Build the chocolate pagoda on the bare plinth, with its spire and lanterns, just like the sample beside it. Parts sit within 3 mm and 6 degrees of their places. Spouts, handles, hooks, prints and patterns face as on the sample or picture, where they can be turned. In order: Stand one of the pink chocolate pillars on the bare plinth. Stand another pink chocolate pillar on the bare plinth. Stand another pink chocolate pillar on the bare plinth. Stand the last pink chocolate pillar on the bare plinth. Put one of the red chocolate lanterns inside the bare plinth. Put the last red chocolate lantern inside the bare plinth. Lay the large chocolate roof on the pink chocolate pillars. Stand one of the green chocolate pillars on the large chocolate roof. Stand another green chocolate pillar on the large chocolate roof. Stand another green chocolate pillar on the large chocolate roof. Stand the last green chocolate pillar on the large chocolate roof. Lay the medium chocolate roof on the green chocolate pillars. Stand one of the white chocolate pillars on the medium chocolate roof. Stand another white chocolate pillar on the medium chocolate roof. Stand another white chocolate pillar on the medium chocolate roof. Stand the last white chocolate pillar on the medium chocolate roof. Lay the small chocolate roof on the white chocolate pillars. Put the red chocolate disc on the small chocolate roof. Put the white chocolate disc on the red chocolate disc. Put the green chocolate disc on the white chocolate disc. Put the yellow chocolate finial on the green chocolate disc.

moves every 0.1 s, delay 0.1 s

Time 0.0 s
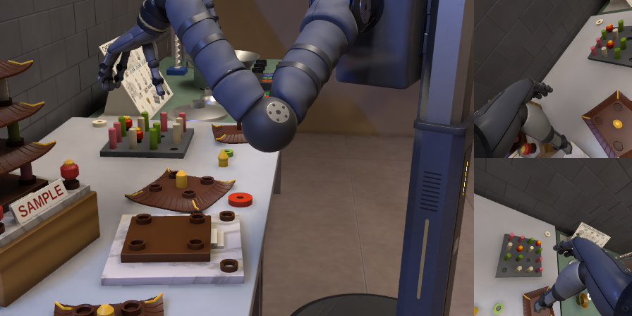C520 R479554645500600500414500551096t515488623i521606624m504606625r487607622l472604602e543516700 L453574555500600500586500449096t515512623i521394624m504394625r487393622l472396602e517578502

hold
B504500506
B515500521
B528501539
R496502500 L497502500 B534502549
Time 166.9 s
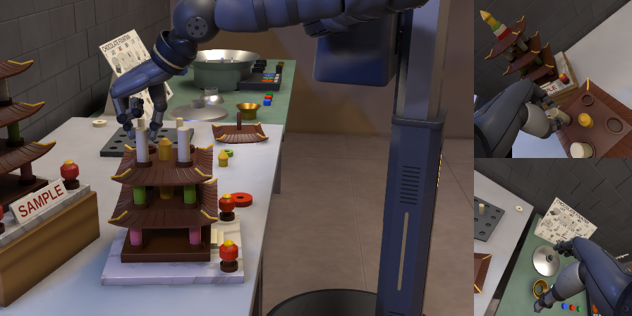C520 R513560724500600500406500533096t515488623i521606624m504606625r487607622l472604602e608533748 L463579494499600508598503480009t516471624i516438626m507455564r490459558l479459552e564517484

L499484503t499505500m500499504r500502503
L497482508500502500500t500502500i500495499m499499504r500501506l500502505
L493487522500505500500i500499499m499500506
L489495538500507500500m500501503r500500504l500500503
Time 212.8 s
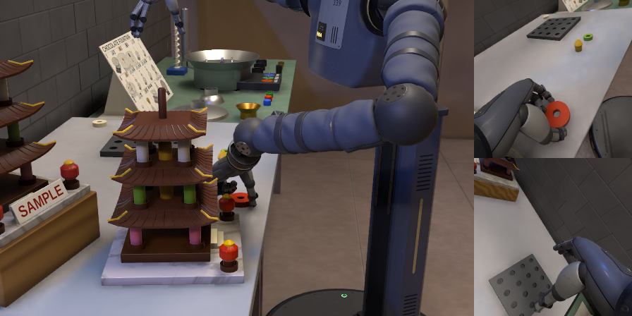C520 R454559647500600500408500462096t515488623i521606624m504606625r487607622l472604602e509532728 L505635556524593527575500434034t515488625i515422625m507457574r490460566l479461560e567567476

Lt500501500i500501500
Lt500496500i501504500m500500499r500500499l500500499
Lt500493499i501507499m500500497r500500497l500500497
L500498500
L500493500t500492499i500508499m500500497r500500497l501500497
L500484500m500500497r500500497l501499497
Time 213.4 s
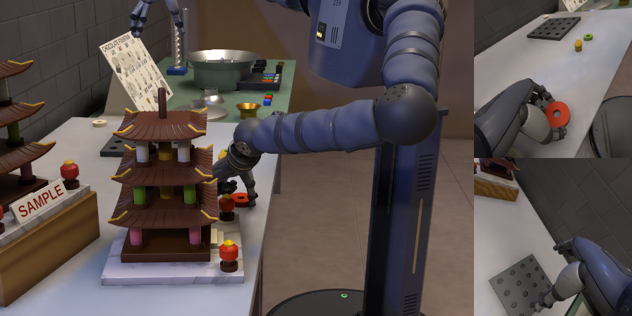C520 R454559647500600500408500462096t515488623i521606624m504606625r487607622l472604602e509532728 L505635556524593527575500434031t516487624i516424625m507457572r490460563l479461557e567567476

L500477500m500500497
L499469499500499500500m500500497r500500497l500500498
L498459498m500500497r500499498l500499498
L497452496500498500500
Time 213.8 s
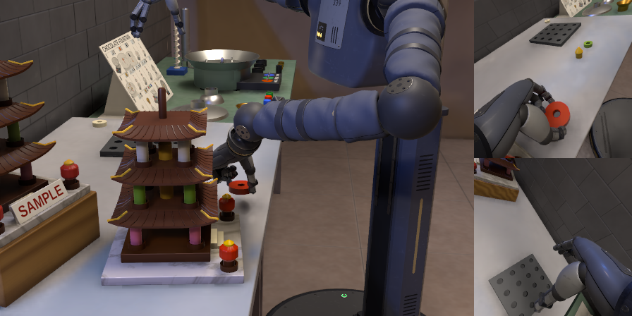C520 R454559647500600500408500462096t515488623i521606624m504606625r487607622l472604602e509532728 L505627556523594527576500435031t516487624i515424625m507457569r490460561l479460555e568563474

L496449494500498500500m500499498r500499498
L495448491500498500500e502476493
L493448489500498499500e500476494
L491450487501498499500e501479495
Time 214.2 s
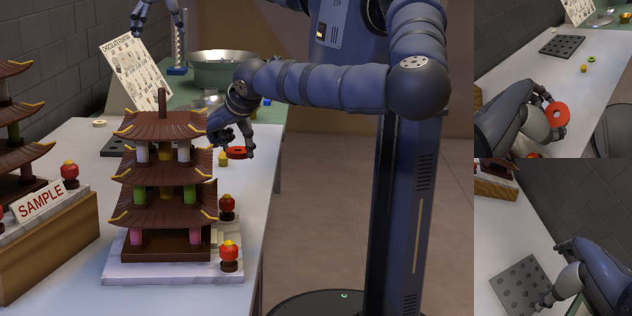C520 R454560647500600500408500462096t515488623i521606624m504606625r487607622l472604602e509532728 L503604553522594527578500437031t516487624i515424625m507456565r490459558l479459553e569554471

L489451484501498500500
L487453481500498500500
L485455478500498500500
L483457475
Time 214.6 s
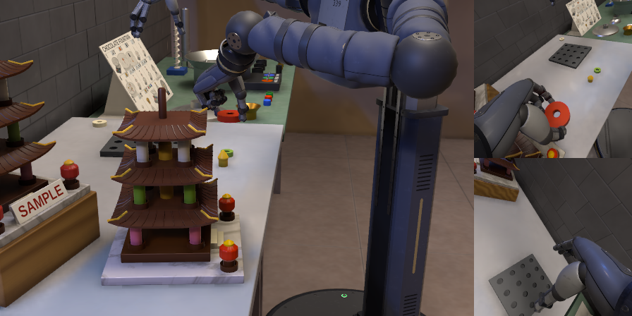C520 R454559647500600500408500462096t515488623i521606624m504606625r487607622l472604602e509533728 L498583546521594528580500440031t516486624i515424625m507456565r490459558l479459553e570546469

L481460471500499499500
L479464468
L478467466
L477471464e487489503
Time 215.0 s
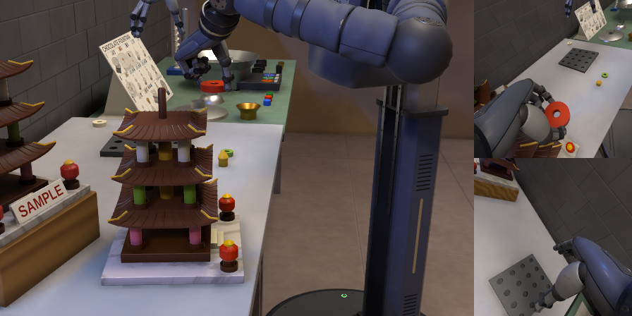C520 R454559647500600500408500462096t515488623i521606624m504606625r487607622l472604602e509533728 L490566534521593529581500441031t516486624i515424625m507456565r490459558l479459553e567541470

L475475461e485489504
L474481459e483491505
L475486459e482493506
L477492463e483495506
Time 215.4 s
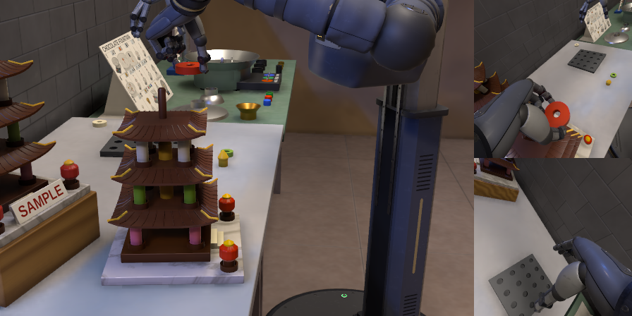C520 R454560647500600500408500462096t515488623i521606624m504606625r487607622l472604602e509533728 L480555518522593529581500441031t516486624i515424625m507456565r490459558l479459553e560536471

L481499468
L487505476
L492509486
L496508494
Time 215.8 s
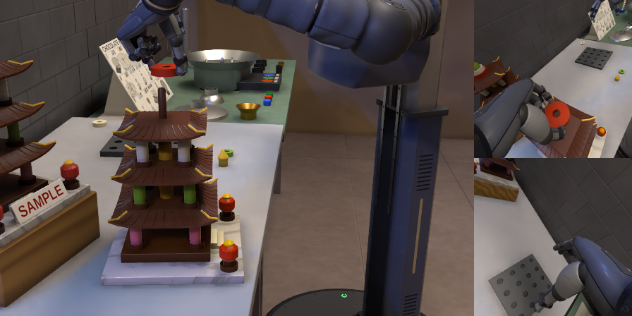C520 R454559647500600500408500462096t515488623i521606624m504606625r487607622l472604602e509533728 L472554504522593529581500441031t516486624i515424625m507456565r490459558l479459553e554535474

L499504498
hold
hold
L500502501
L500504501
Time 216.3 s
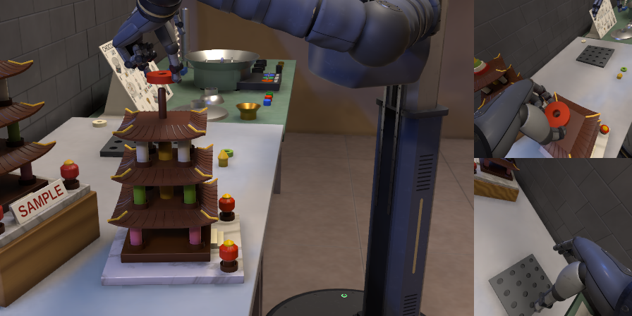C520 R454559647500600500408500462096t515488623i521606624m504606625r487607622l472604602e509533728 L471556502522593529581499441031t516486624i515424625m507456565r490459558l479459553e553536474

L500505500
L500506500
L500508500500500501500
L500509500
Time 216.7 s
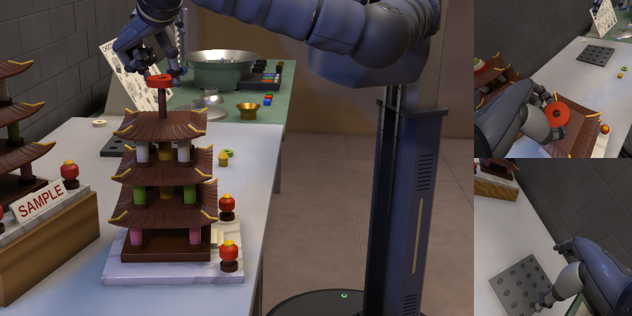C520 R454559647500600500408500462096t515488623i521606624m504606625r487607622l472604602e509533728 L471558503522593529581499441031t516486624i515424625m507456565r490459558l479459553e553537474

L500512500
L500515500
L500516500
L500516500
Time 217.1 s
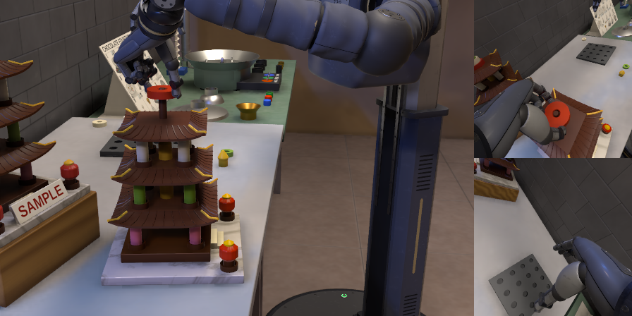C520 R454559647500600500408500462096t515488623i521606624m504606625r487607622l472604602e509533728 L471563503521594529581500441031t516486624i515424625m507456565r490459558l479459553e555539474

L500516500
L500515500
L500512500
L500508500
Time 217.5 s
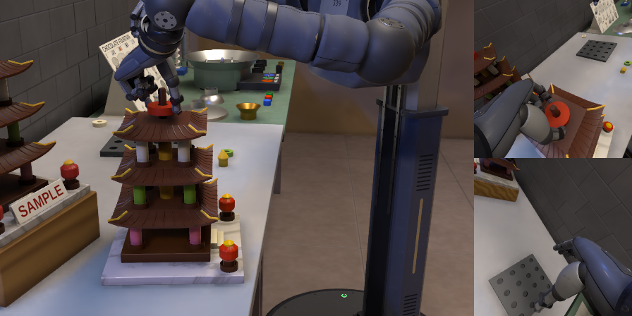C520 R454559647500600500408500462096t515488623i521606624m504606625r487607622l472604602e509533728 L471570503521594529581500441031t516486624i515424625m507456565r490459558l479459553e555542474

Lt499492500m500500499r499499499l500499499
hold
hold
Rm500499500
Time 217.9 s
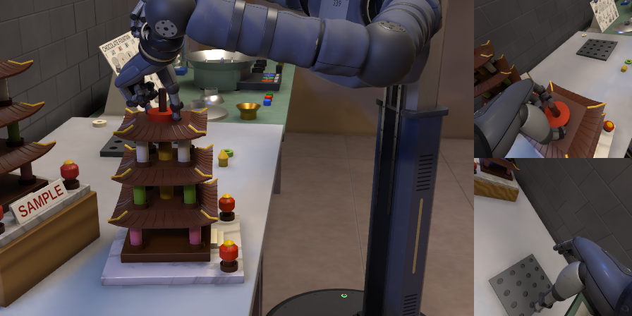C520 R454559647500600500408500462096t515488623i521606624m504606625r487607622l472604602e509533728 L471572503521594529581500441031t515486625i515424625m507456565r490458557l478459552e556543474

Ri498500500m500485500r500492501l500499501
Ri496500500m500453485r500462496l502480507
Ri495500500m501445465r502437471l505448498
Rm502458453r502447450l507438471
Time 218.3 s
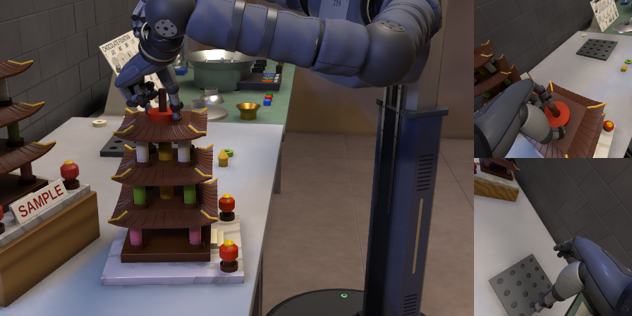C520 R454559647500600500408500462093t515488623i519606624m504586624r487593623l472599605e509533728 L471572503521594528581500441031t515486625i515424625m507456564r490458557l478458552e556543474

Ri498500500m502482464r502474451l505459452
Rr501495473l502486462
Rl500500482
hold
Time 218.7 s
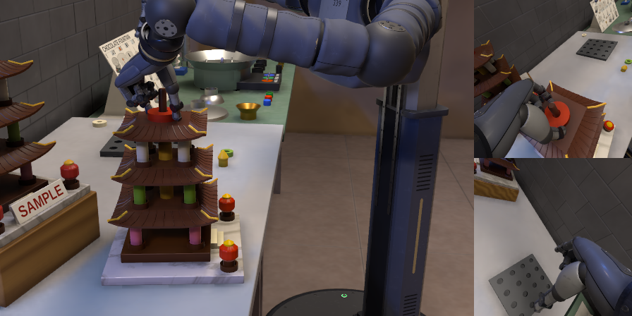C520 R454559647500600500408500462071t515488623i516605624m506544577r489540571l479538570e509533728 L471572503521594528581500441031t515486625i515424625m507456564r490458557l478458552e556543474

R498501503t500508501i500492501r500500498
R494504507500502500500t500512501i500489501
R487509515499504500500t500513501i500487501
R480515523498506500500t500513500i500487500
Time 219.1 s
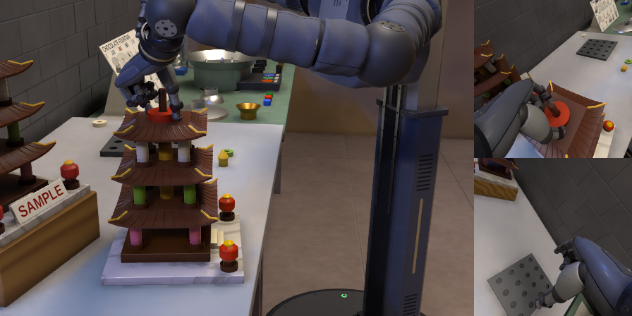C520 R454560648500600500408500462064t515492624i516600625m506543575r490540567l478539560e510533728 L471572503521594529581500441031t515486625i515424625m507456564r490458557l478458552e556543474

R474519531497509500500t500513500i500488500
R469522535496512501500t500505500i500495500m500500499l501501499
R467525537495514501500t500503500i500497500
R467526538494516501500t500502500i500497500
